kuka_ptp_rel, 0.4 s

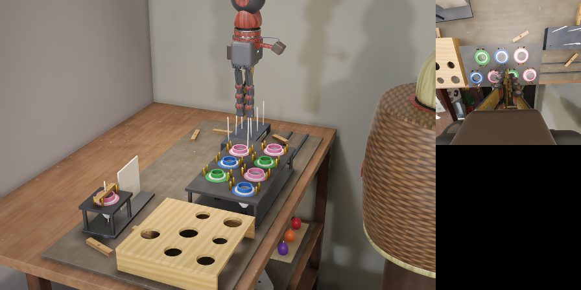R joints 0 7 41 101 -1 31 1, 503 1 227, 0 -1 -100, 0 -100 1, 1. Torso joints 419. Base. Camera 89 1158 687, 36 -84 -41, -92 -39 0

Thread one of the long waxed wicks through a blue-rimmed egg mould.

PTP_REL {A1 -10.00, A2 -2.42, A3 0.83, A4 3.13, A5 0.08, A6 -1.54, A7 9.93}
GRIP(0.0)
